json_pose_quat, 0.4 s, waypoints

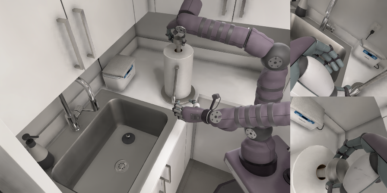R 245 -655 366, -28 -12 -95, 41 -91 0, 46, tips 16 14 139, 24 74 140, 7 76 140, -9 33 64, -22 33 58. L 317 -418 182, -13 -91 -39, -99 15 0, 42, tips 15 -13 140, 21 -70 141, 4 -70 141, -13 -71 136, -28 -73 120. Camera 663 267 975, -16 -70 -70, -95 31 -9
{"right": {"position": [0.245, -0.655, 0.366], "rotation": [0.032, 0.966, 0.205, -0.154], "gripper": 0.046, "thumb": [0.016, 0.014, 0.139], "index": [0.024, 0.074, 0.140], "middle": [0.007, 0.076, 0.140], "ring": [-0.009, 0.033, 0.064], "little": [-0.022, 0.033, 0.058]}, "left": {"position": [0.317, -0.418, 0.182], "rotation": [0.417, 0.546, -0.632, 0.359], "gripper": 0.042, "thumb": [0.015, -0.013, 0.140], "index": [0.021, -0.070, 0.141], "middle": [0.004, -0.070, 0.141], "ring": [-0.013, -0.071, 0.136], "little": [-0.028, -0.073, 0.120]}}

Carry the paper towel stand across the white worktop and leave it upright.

{"right": {"position": [0.247, -0.655, 0.383], "rotation": [0.033, 0.967, 0.205, -0.149], "gripper": 0.031, "thumb": [0.017, 0.041, 0.133], "index": [0.022, 0.059, 0.137], "middle": [0.006, 0.062, 0.136], "ring": [-0.009, 0.035, 0.059], "little": [-0.022, 0.034, 0.053]}, "left": {"position": [0.317, -0.417, 0.183], "little": [-0.028, -0.074, 0.120]}}
